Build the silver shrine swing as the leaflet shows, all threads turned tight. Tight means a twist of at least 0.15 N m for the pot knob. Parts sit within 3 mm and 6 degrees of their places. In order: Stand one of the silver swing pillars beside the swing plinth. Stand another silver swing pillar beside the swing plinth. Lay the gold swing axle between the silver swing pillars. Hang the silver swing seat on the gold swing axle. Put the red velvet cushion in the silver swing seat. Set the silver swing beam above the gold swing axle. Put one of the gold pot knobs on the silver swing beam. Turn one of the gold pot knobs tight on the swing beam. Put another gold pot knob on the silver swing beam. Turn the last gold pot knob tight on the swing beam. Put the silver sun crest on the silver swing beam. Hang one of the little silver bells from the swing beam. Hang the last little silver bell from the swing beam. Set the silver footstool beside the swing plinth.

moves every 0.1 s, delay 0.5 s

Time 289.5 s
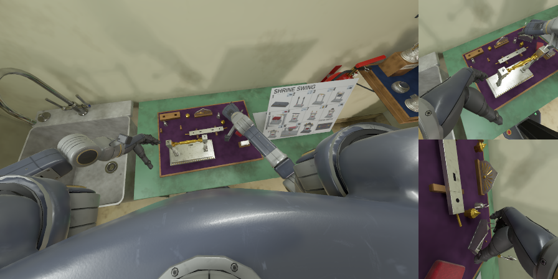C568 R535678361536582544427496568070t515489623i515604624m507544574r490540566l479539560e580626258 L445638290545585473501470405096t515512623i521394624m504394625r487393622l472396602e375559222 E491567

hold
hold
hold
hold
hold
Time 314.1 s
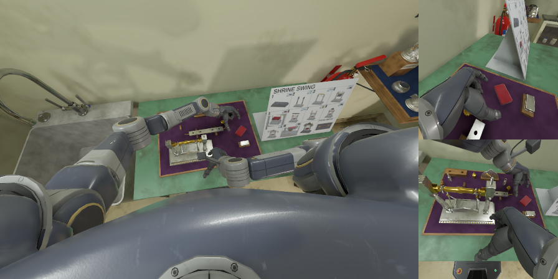C568 R497654280454587483522530593067t515491624i515602625m507544574r490540566l478539560e588614284 L536672344547579461438499422056t515501624i515405625m506457574r490460566l478461560e442604295 E491567

R496501497500502500500e493501502
R497500497 L500499499
hold
hold
hold
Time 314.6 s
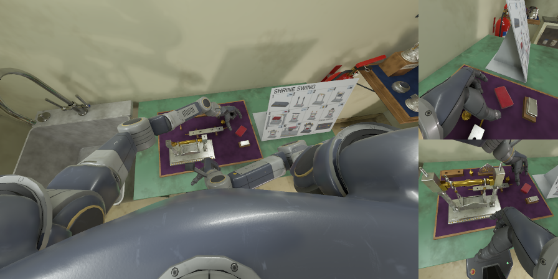C568 R489656275449585490534531589067t515491624i515602625m507544574r490540566l478539560e576621283 L537673345548579462438500422056t515501624i515405625m506457574r490460566l478461560e444604295 E491567

hold
hold
R499500499 L499499498
R498500499 L498499498
hold
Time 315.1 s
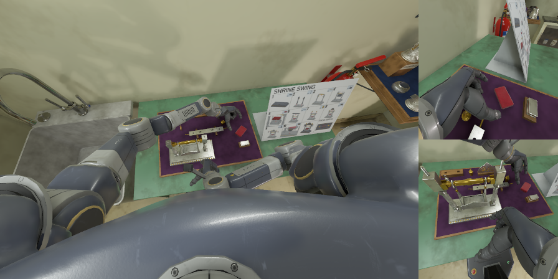C568 R489657274449585490535531589067t515491624i515602625m507544574r490540566l478539560e574621283 L537673345548579462438500422056t515501624i515405625m506457574r490460566l478461560e444604295 E491567

hold
hold
hold
hold
hold
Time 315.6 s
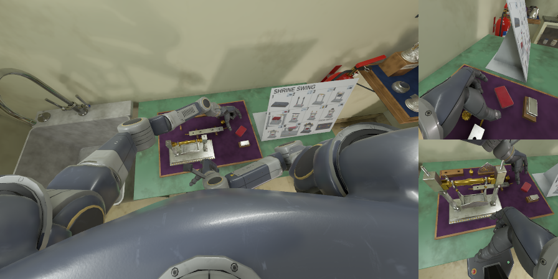C568 R488657274449585490534531589067t515491624i515602625m507544574r490540566l478539560e574622283 L537673345548579462438500422056t515501624i515405625m506457574r490460566l478461560e444604295 E491567

L503505496
L507511493
L509514490
L509514491
L507513492
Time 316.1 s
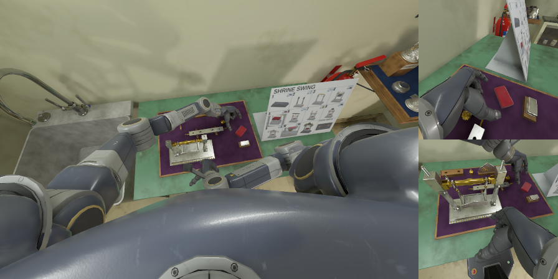C568 R488657274449585490534531589067t515491624i515602625m507544574r490540566l478539560e574622283 L537673345548579462438500422056t515501624i515405625m506457574r490460566l478461560e444604295 E491567

L506509494
L504505496
L502503497
hold
hold
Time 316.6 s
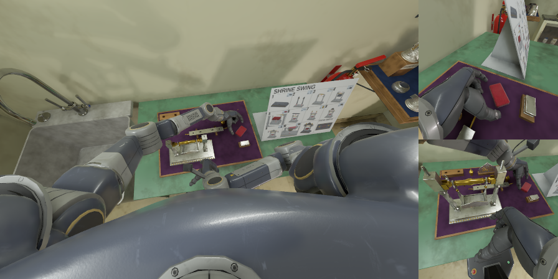C568 R488657274449585490534531589067t515491624i515602625m507544574r490540566l478539560e574622283 L541680341548579462438500422056t515501624i515405625m506457574r490460566l478461560e450608292 E491567

hold
Lt500493500i500507500
hold
Li500507500
Lt500494500i500507500
Lt500494500i500507500
Li500506500
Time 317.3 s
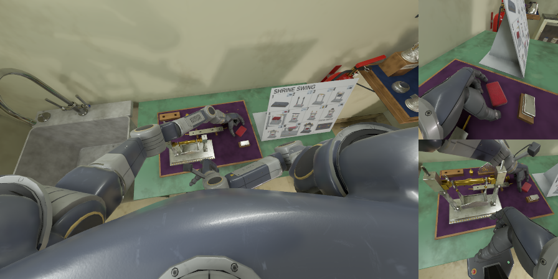C568 R488657274449585490534531589067t515491624i515602625m507544574r490540566l478539560e574622283 L543682340548579462438500422056t515501624i515405625m506457574r490460566l478461560e452608291 E491567

Lt500497500i500503500
Lt500493500i500507500m500500498r500500498l501500498
Lt500492500i500508500m500500497r500500497
Lt500491500m500500497l501500497
L499496498i500508500m500500497r500500497
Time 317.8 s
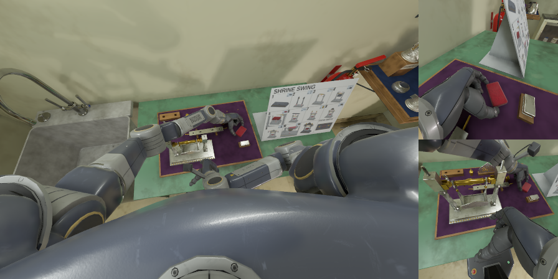C568 R488657274449585490534531589067t515491624i515602625m507544574r490540566l478539560e574622283 L543682340548579462438500422042t515493624i515415625m506457574r490460566l478461560e452608291 E491567

L498489498m500500497r500500497l500500498
L492482498501503500500m500500497r500500497l500500498
L482477496501508500500
L471475493501512500500i501508500m500500497r500500497l501499498e468492505
L462474492502514500500e465491503
L457476492502516500500m500500497r500499498l500499498e467492500
L454479492501516500500e471492499
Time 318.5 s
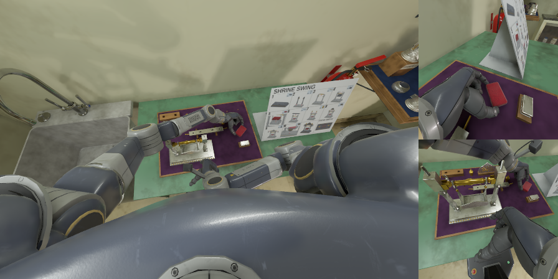C568 R488657274449585490534531589067t515491624i515602625m507544574r490540566l478539560e574622283 L541678340547579461437500423041t515492624i515416625m506456569r490460562l479460556e447607292 E491567

R500500499 L453484491501516501500e474492498
L453486492501516501500m500499499r500499499l500499499e477491498
L453488492501515502500e479491498
L452489492501515502500e480491498
L451491492501514501500r499499499e481491497
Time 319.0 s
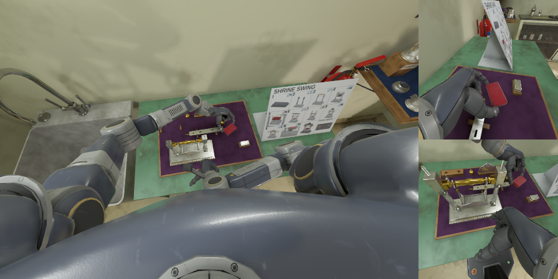C568 R488657274449585490534531589067t515491624i515602625m507544574r490540566l478539560e574622283 L521665336536581453419502442041t515492624i515416625m506456565r490460559l479459553e429603293 E491567

L452491491501514501500e482491497
L454490490501513501500e483491496
L458490490501511501500e483491495
L469493487501508501500
L484498483502505501500
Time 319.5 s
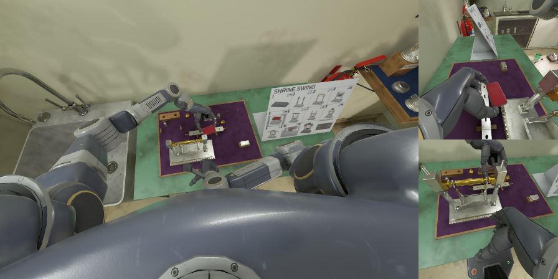C568 R488657274449585490534531589067t515491624i515602625m507544574r490540566l478539560e574622283 L493659332520583448406501466042t515492624i515416625m506456564r490459558l478458552e416598290 E491567

L495500483502503501500
L501501486501501501500
L502501490501500500500
L502501494501500500500
L501500497
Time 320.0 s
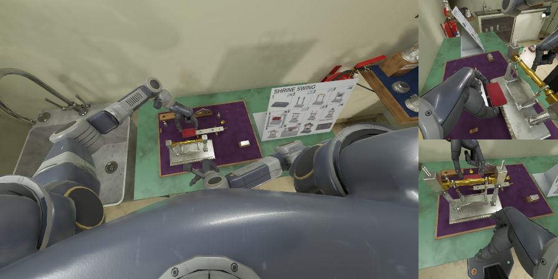C568 R488657274449585490534531589067t515491624i515602625m507544574r490540566l478539560e575622283 L474656325509585448402500483042t515492624i515416625m506456564r490458557l478458552e406596285 E491567

hold
L500500499
hold
hold
hold
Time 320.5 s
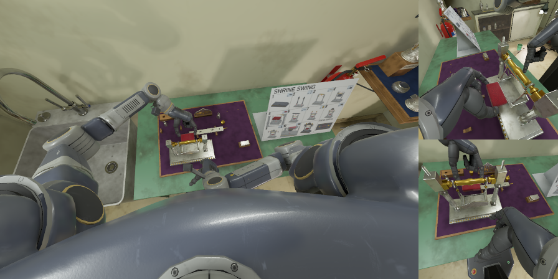C568 R488657274449585490534531589067t515491624i515602625m507544574r490540566l478539560e575622283 L474656321508586450401500484042t515492624i515416625m506456564r490458557l478458552e404597282 E491567

hold
hold
L501499499
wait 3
L502500499498500500500
L503500499497500499500
L503500497497500499500
L503501493497500499500
L503502489
L503502486
L502501486e494500494
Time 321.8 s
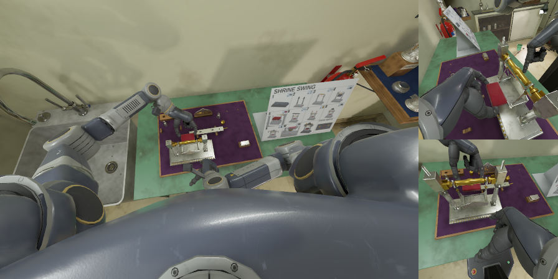C568 R488657274449585490535531589067t515491624i515602625m507544574r490540566l478539560e575622283 L475657321508585448401500484042t515492624i515416625m506456564r490458557l478458552e405597283 E491567

L502500488501500501500
L502500492502500501500
L502500495503501500500
L501500496503500500500
L501500496503500501500
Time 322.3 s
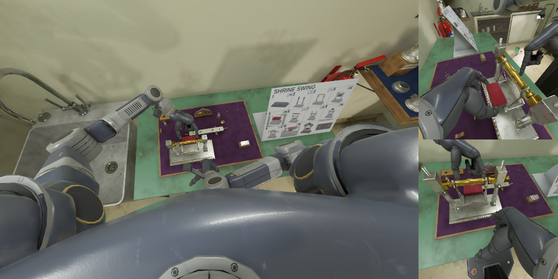C568 R488657274449585490534531589067t515491624i515602625m507544574r490540566l478539560e575622283 L477658316510583445401501484042t515492624i515416625m506456564r490458557l478458552e403599280 E491567

L500500496503500501500
L500500496503500500500
L501500496502500500500
L501501497502500501500
L501501498502500501500
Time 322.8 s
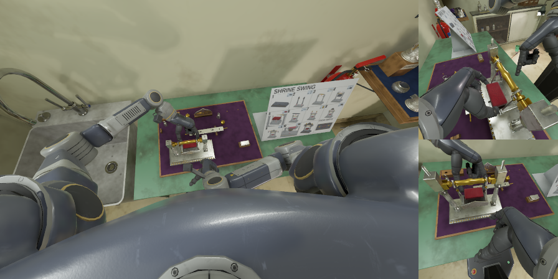C568 R488657274449585490535531589067t515491624i515602625m507544574r490540566l478539560e575622283 L477658313509586449401500484042t515492624i515416625m506456564r490458557l478458552e401599277 E491567

L501500498502500500500t502492500r500499500
L500500499502500500500
L500501499
L500500499501500500500
hold
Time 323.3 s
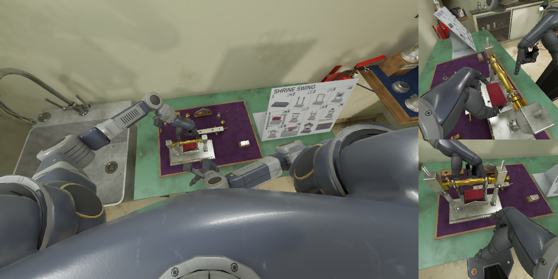C568 R488657274449585490535531589067t515491624i515602625m507544574r490540566l478539560e575622283 L477659311507588453401500484042t515492624i515416625m506456564r490458557l478458552e400600275 E491567

hold
Lt500494500i500506500
Lt500498500i500502500
Lt500501500i500499500
Lt500502500i500498500
